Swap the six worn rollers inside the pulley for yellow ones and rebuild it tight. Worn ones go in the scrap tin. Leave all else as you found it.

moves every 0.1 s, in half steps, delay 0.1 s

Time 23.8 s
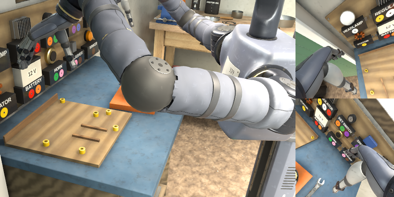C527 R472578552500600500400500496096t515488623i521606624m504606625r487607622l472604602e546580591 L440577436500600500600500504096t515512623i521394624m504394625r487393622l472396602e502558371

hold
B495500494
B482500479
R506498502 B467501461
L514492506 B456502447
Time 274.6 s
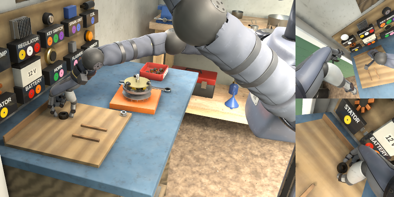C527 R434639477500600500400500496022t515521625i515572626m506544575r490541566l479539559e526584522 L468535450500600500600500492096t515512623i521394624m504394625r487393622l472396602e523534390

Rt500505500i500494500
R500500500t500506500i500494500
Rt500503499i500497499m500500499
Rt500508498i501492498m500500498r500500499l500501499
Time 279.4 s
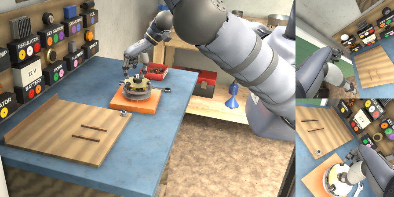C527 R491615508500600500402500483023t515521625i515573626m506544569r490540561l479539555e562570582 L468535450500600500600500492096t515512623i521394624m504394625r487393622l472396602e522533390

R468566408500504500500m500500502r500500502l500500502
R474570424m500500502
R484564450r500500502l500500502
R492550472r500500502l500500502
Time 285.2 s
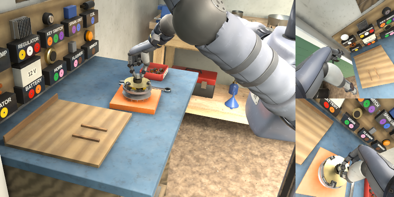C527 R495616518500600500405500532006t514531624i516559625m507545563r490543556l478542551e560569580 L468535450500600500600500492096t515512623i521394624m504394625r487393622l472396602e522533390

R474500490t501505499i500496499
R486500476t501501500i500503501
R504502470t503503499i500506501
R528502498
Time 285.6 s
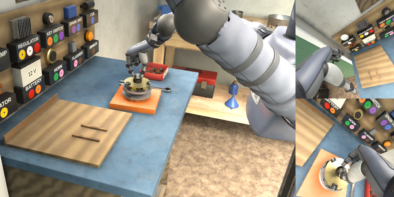C527 R493616516500600500405500532009t513527625i516556625m507545563r490543556l478542551e557569578 L469535450500600500600500492096t515512623i521394624m504394625r487393622l472396602e522533390

R544498536t501501500i500503500m500500502r500499502l500499501e546498534
R528496554i499502500m500498506r500498506l501498505
R500502548m500499507r500498506
R470502504t500501500i499493499
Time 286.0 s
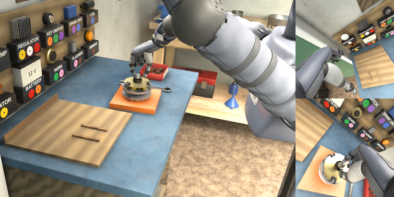C527 R498616520500600500405500532012t514529624i516568626m507544566r490542558l478541553e563569582 L468535450500600500600500492096t515512623i521394624m504394625r487393622l472396602e522533390

R454502460i500498500r500500502l500500502
R472500444i500500499m499500502r500500502
R504498454t506504500i500501500r500500502l500500502
R532500496t509509499m500500502r500500502
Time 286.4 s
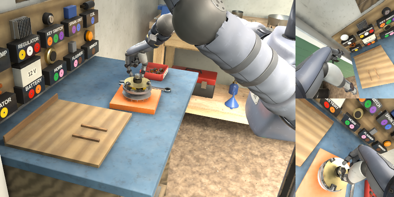C527 R492616516501600500405501532015t508523625i515562625m507544571r490541563l478540557e557569578 L468535450500600500600500492096t515512623i521394624m504394625r487393622l472396602e522533390

R546500538t503503499m500500502e546500534
R526500554500500500500t500501500r500499501l500499501e550500536
R498502548
R468500504i500493498r500500501
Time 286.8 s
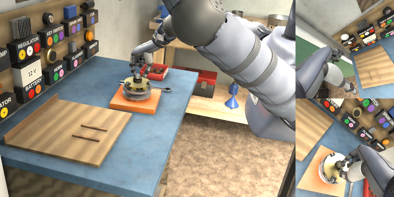C527 R498616520500600500405500532010t516531624i515568626m506544573r490541565l478540559e563569582 L468535450500600500600500492096t515512623i521394624m504394625r487393622l472396602e522534390

R454500460i500498499m500500501
R474502444
R504500454i500501500
R532500496t509509499
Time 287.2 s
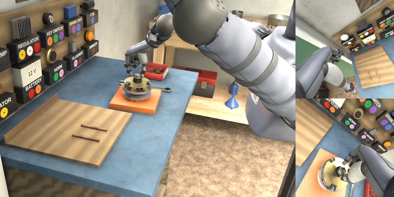C527 R492616516501600500405501532015t508523625i515562625m506544574r490540566l478539559e557569578 L468535450500600500600500492096t515512623i521394624m504394625r487393622l472396602e522533390

R544500536t503503499
R526498554t500501500e550500536
R500502548t499499500
R470500504t499499500i500494499
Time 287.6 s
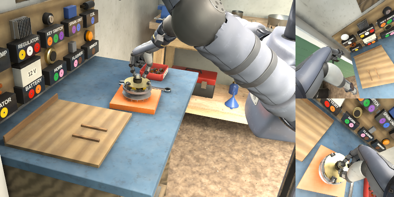C527 R498616520500600500405500532009t516531624i515568626m506544574r490540566l478539559e563569582 L468535450500600500600500492096t515512623i521394624m504394625r487393622l472396602e523534390

R454500460i500498500
R474500444i500500501
R504500454
R530500496t508509499
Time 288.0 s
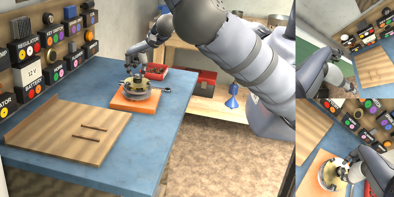C527 R492616518501600501405501532015t507523625i515563625m506544574r490540566l478539559e557569578 L469535451500600500600500492096t515512623i521394624m504394625r487393622l472396602e522533390

R546500538t502503500
R528500554t500501500
R500504548i499494498e532498522
R468502504i500493498
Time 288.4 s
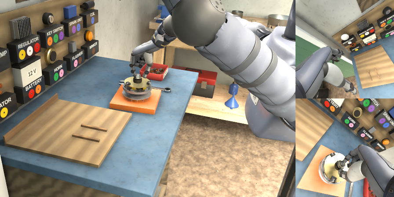C527 R498616520500600500405500532010t516531624i515568627m506544574r490540566l478539559e563570582 L468535450500600500600500492096t515512623i521394624m504394625r487393622l472396602e523534390

R454498460i500498499
R474500444i500501500
R504500454i500501500
R530500496t506508499
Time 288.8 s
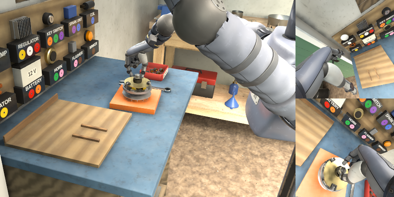C527 R492617516501600500405501532014t510524625i515562625m506544574r490540566l478539559e557568578 L468535450500600500600500492096t515512623i521394624m504394625r487393622l472396602e522533390

R546500538
R526498554t500501500
R500502548t499499500i499494499
R470500504t499499500i500493499
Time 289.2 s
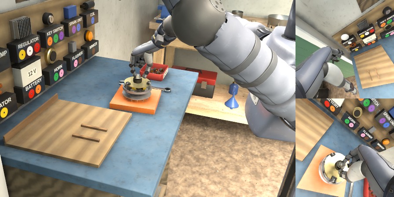C527 R498617520500600500405500532009t516531624i515568626m506544574r490540566l478539559e563569582 L468535450500600500600500492096t515512623i521394624m504394625r487393622l472396602e522533390

R454500462i500498500e452492464
R472500444e452486462
R504500454t506505500i500501500
R532500496t508509499
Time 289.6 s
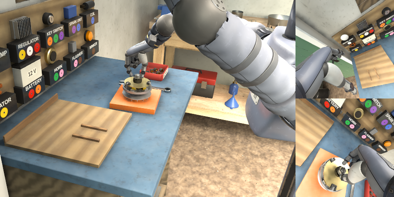C527 R492617516501600500405501532015t509523625i515562625m506544574r490540566l478539559e557568578 L468535450500600500600500492096t515512623i521394624m504394625r487393622l472396602e522533390

R546500538t502503499
R526498554
R498502548t499499500
R470500504i500493499
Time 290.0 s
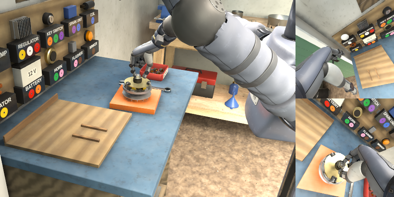C527 R498617520500600500405500532009t516531624i515568626m506544574r490540566l478539559e563569582 L468535450500600500600500492096t515512623i521394624m504394625r487393622l472396602e522533390

R454500460i500498500
R474502444
R504500454i500501500e474490478
R532500496t506509499e512492508
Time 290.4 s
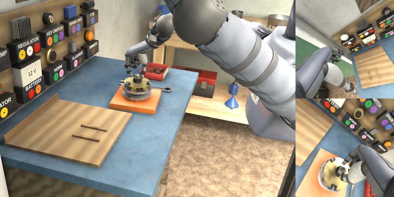C527 R492617516501600500405501532014t510523625i515562625m506544574r490540566l478539559e557569578 L468535450500600500600500492096t515512623i521394624m504394625r487393622l472396602e522533390

R544498538t502503500
R526500556t500501500
R500504550t499499500i499494499
R470502504i500493499
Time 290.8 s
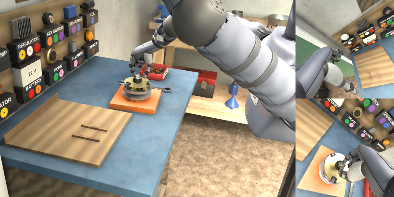C527 R498617520500600500405500532010t516531624i515568626m506544574r490540566l478539559e563569582 L468535450500600500600500492096t515512623i521394624m504394625r487393622l472396602e523534390

R454500460i500498500
R474500444
R504498454t506505500i500501500
R530498496t508509500e510492506
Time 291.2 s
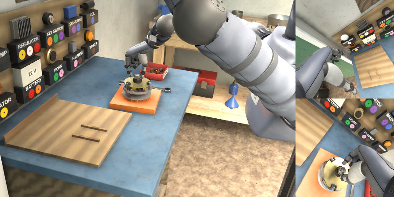C527 R492617516501600500405501532015t509523625i515562626m506544574r490540566l478539559e557569578 L468535450500600500600500492096t515512623i521394624m504394625r487393622l472396602e522534390

R544500538t503503500
R526500554t500501500
R500502548t499499500
R470500504i500494499
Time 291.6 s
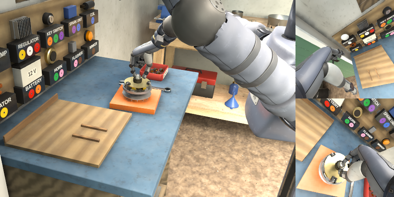C527 R498617520500600500405500532009t516531625i515568626m506544574r490540566l478539559e563569582 L468535450500600500600500492096t515512623i521394624m504394625r487393622l472396602e522533390

R454500460i500498500
R474502444
R504500454i500501500
R532500496t507509499
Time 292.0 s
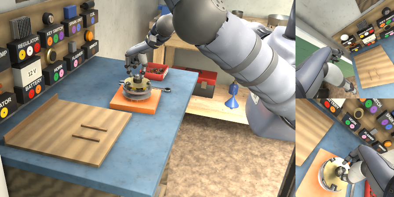C527 R492617516501600500405501532015t509523625i515562626m506544574r490540566l478539559e557569578 L468535450500600500600500492096t515512623i521394624m504394625r487393622l472396602e522533390

R546500538t502503499e546498534
R526498554t500501500e550498536
R502502552t499499500i499493499
R492500530i500493498
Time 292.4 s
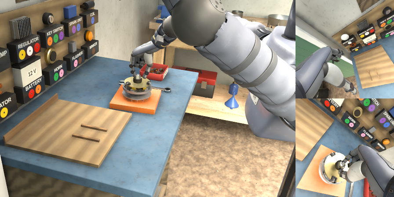C527 R498617518500600500405499532011t516531624i515570627m506544574r490540566l478539559e563569582 L468535450500600500600500492096t515512623i521394624m504394625r487393622l472396602e522533390

Ri500498500
R498500498
Ri500501500
R498500496
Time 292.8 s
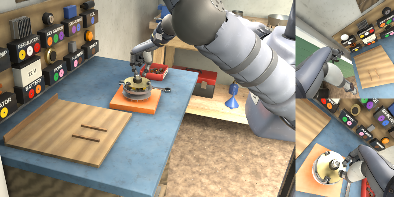C527 R497617524500600500405500532007t515530624i515562625m506544574r490540566l478539559e565570584 L468535450500600500600500492096t515512623i521394624m504394625r487393622l472396602e522533390

R476500476
R458500452
R474500444
R504500454t507505500
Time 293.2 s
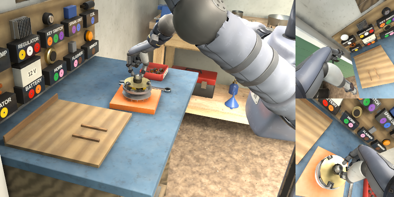C527 R493617519501600501405500532012t508526625i516562625m506544574r490540566l478539559e559569580 L469535451500600500600500492096t515512623i521394624m504394625r487393622l472396602e522533390

R530500494t509510499
R544500536t503504499
R526498554t500501500e550500536
R500502550
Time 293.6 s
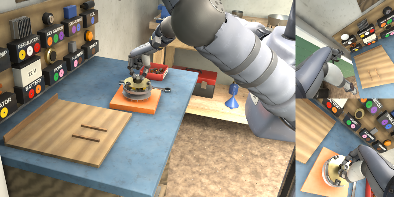C527 R496617516499600500405499532009t517532624i516567626m506544574r490540566l478539559e560570580 L468535450500600500600500492096t515512623i521394624m504394625r487393622l472396602e522533390

R470500506t499499500i500494499
R454500462i500498500
R474502444i499500500
R504500452i500501500
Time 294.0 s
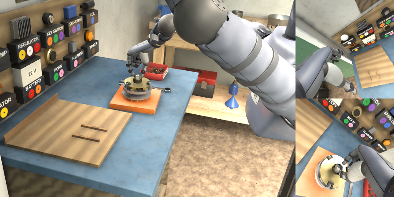C527 R493617519501600500405501532012t509526625i515562625m506544574r490540566l478539559e559569580 L469535451500600500600500492096t515512623i521394624m504394625r487393622l472396602e522533390

R530498494t508510499
R544498538t502503500
R526498554e548500534
R498502548t499499500i499495499
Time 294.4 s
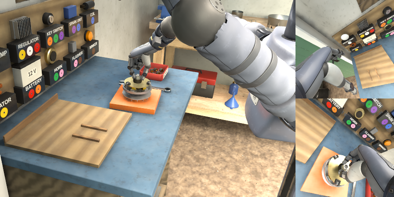C527 R497617516500600500405500532009t516531624i516568626m506544574r490540566l478539559e560570580 L468535450500600500600500492096t515512623i521394624m504394625r487393622l472396602e523534390

R470500504i500494499
R456502460i500498500
R474502444
R502500454
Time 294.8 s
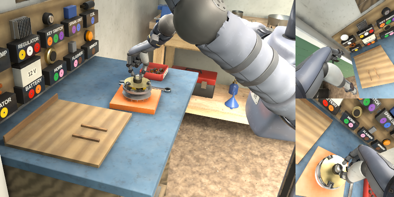C527 R493617519501600500405501532012t509526624i515563625m506544574r490540566l478539559e559569580 L469535451500600500600500492096t515512623i521394624m504394625r487393622l472396602e522533390

R530500496t508509499
R546500538t502503500
R526498554e550500536
R498500546
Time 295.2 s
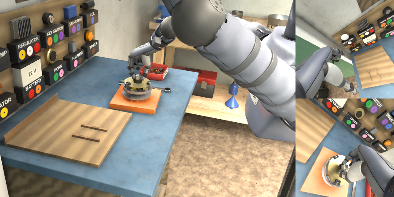C527 R497617516500600500405500532010t516531624i516568627m506544574r490540566l478539559e560570580 L468535450500600500600500492096t515512623i521394624m504394625r487393622l472396602e522533390

R470500504i500494498
R456502462t499500500i500499500
R474502444
R502500452t508504500
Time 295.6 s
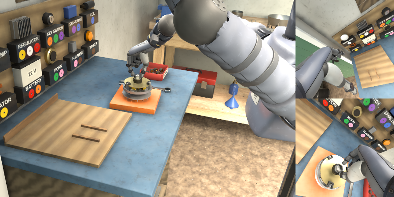C527 R493617519501600501405500532011t508527625i515562625m506544574r490540566l478539559e559569580 L469535451500600500600500492096t515512623i521394624m504394625r487393622l472396602e523534390

R530498490t513509500
R544500534t504503500 L500500498
R526498554t500501500e550498536
R502500554e536498524
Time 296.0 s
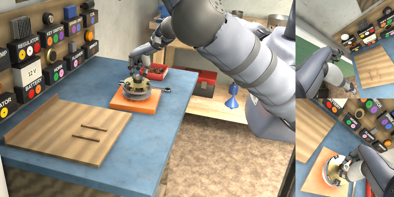C527 R496617515500600501405500532008t516531625i516564626m506544574r490540566l478539559e560570580 L468535450500600500600500492096t515512623i521394624m504394625r487393622l472396602e523534390

R494486532i500494498
R496474508i500498499
R498478498i499500500
hold
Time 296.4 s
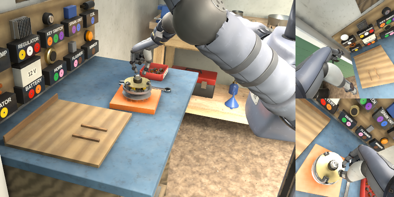C527 R497614524500600500405500532007t516531625i516562625m506544574r490540566l478539559e565569584 L468535450500600500600500492096t515512623i521394624m504394625r487393622l472396602e523534390

Ri500501500
hold
R500500500500498500500t500496500i500503500
R506502504500488500500t499488500i499512500
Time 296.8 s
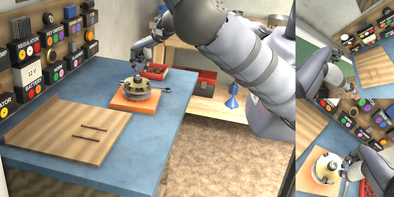C527 R497613524500600500405500532007t516531625i515563625m506544574r490540566l478539559e565568583 L468535450500600500600500492096t515512623i521394624m504394625r487393622l472396602e523534390

R516504510500476500500t499485500i499515500
R528508518500460500500i500511500
R536510524500448500500
R542514530500438500500
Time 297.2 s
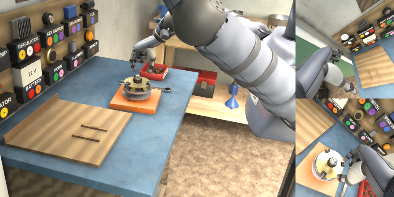C527 R500614525500600501401500515028t515517625i515577625m506544574r490540566l478539559e572570588 L468535450500600500600500492096t515512623i521394624m504394625r487393622l472396602e523534390

R544516530498432500500
R544518530498432500500
R544520530500432500500
R544524530500430500500 L500500500
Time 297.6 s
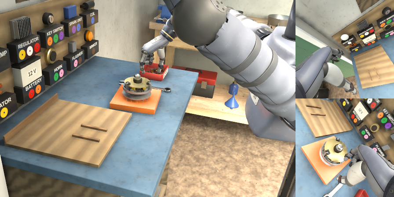C527 R508617531500600500403500474030t514515625i515578625m506544574r490540566l478539559e590576595 L468535450500600500600500492096t515512623i521394624m504394625r487393622l472396602e523534390

R544526530500430500500
R544530530500430500500
R542536530500432500500
R540544528500436500500e512504502
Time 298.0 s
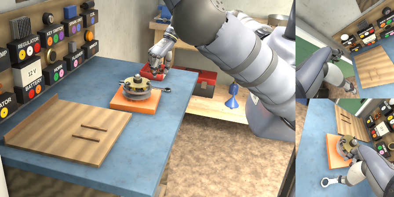C527 R519623538500600500433500426030t514515625i515578625m506544574r490540566l478539559e602579596 L468535450500600500600500492096t515512623i521394624m504394625r487393622l472396602e523534390

R536550524500442500500e504504502
R526550516500460500500e498506502
R514546510502478500500e494506500
R506526504502490500500
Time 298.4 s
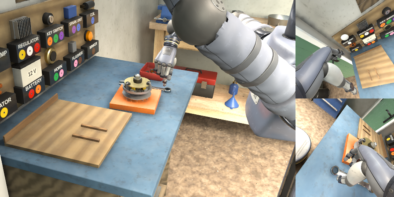C527 R526633543500600500467500406030t514515625i515578625m506544574r490540566l478539559e604580597 L468535450500600500600500492096t515512623i521394624m504394625r487393622l472396602e522533390

hold
R500500500
hold
R500502500t501507500i500496500
R498518498i500495500
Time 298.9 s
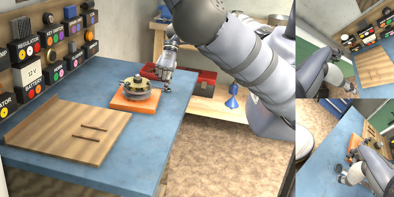C527 R527637544500600500471500404030t514515625i515578625m506544574r490540566l478539559e603581597 L468535450500600500600500492096t515512623i521394624m504394625r487393622l472396602e522533390

R496532498t500507500i500495500
R496528500t500505500i500495500
R498516500t500505500i500495500
Rt500505500i500495500
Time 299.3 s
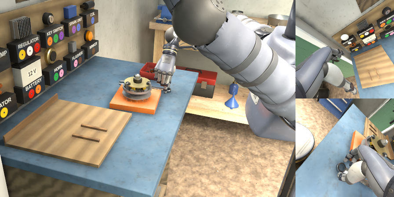C527 R526642544500600500471500404019t515523625i515572625m506544574r490540566l478539559e602582596 L468535450500600500600500492096t515512623i521394624m504394625r487393622l472396602e522533390

R502504500500500498500t500506500i500495500
Rt500506500i500495500
R500504500t500507499i500494500
Rt500505499i500494499
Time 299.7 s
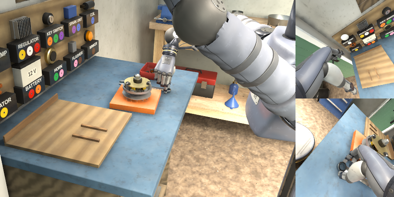C527 R526642543501600500471501404014t515527625i515568626m506544574r490540566l478539559e602582596 L468535450500600500600500492096t515512623i521394624m504394625r487393622l472396602e522533390

Rt501507498i501493498l501500500
R500504502500500500500t501516495i502485495m500500497r500500498l501500498
Rt502524492i503478492r500500497
Rt502525491i503477492m500500497l501500497
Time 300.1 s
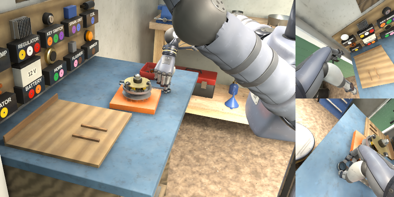C527 R526642543501600500471500404011t515529625i515566625m506544573r490540565l479539558e602582596 L468535450500600500600500492096t515512623i521394624m504394625r487393622l472396602e522533390

Rm500500497r500500497
Rt502524492m500500497r500500497l501500498
R500500500m500500497l500500498
R498486500m500500497r500500497l500500498
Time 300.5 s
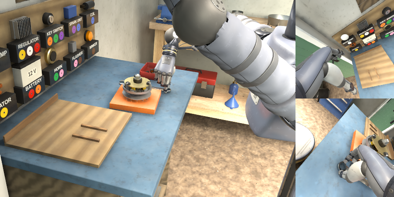C527 R526642543501600500471500404010t515530624i515566625m506544569r491540561l480539555e602582596 L468535450500600500600500492096t515512623i521394624m504394625r487393622l472396602e522533390

R496466502
R490434504500498500500m500500497r499501497l500501498
R484410508
R470394514500496500500i504477492m500500497
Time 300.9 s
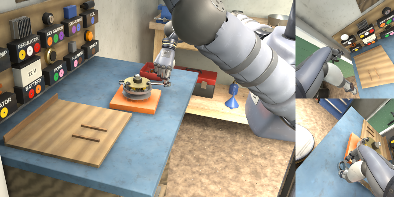C527 R525632544501600500472500404010t515530625i515566625m507544565r490541558l479540553e602581596 L468535450500600500600500492096t515512623i521394624m504394625r487393622l472396602e522533390

R458390522500494500500m500501498r500501499l500501499
R444392528500492500500e438470488
R434400530500490500500e430466484
R422410532500488500500r500501499l500501499e412462474
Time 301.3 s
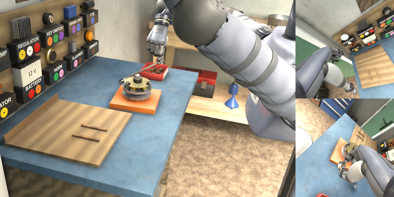C527 R515610549501600500476500403010t515530625i515566625m507545563r490542557l478541551e593576595 L468535450500600500600500492096t515512623i521394624m504394625r487393622l472396602e522534390

R414418532500486500500
R410426528502486502500
R414432522502488502500
R434436510502490500500
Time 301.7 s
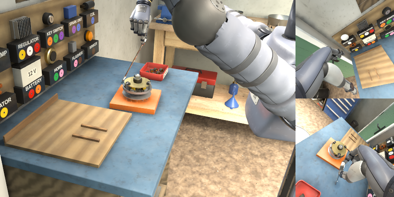C527 R497593556501600500486500401011t515530625i515566625m507545563r490542556l478542551e573569588 L468535450500600500600500492096t515512623i521394624m504394625r487393622l472396602e522533390

R456434494
R482436472
R504440452500502502500e496468488
R518438430500506502500e506466496
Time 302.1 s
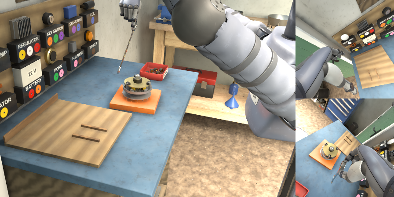C527 R489579553501600500489500401011t515530625i515566625m507545563r490542556l478542551e559561578 L468535450500600500600500492096t515512623i521394624m504394625r487393622l472396602e522533390

R524432412500508500500e508468494
R524432402500508500500e502468488
R524436402500508500500e498468486
R522448412500508500500e498472486
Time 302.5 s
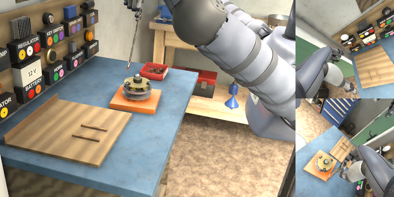C527 R493565534501600500484500401011t515530625i515566625m507545563r490542556l478542551e560554576 L468535450500600500600500492096t515512623i521394624m504394625r487393622l472396602e522534390

R518462426e496474484
R514482446500504500500e498486490
R510494464
R504500482
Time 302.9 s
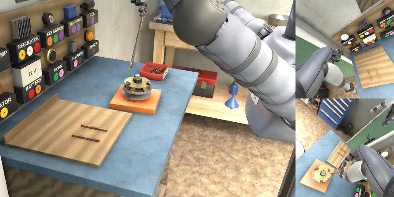C527 R497559520501600501480501402011t515530625i515566625m507545563r490542556l478542551e559549573 L468535450500600500600500492096t515512623i521394624m504394625r487393622l472396602e522534390

hold
hold
hold
R504510500498502502500
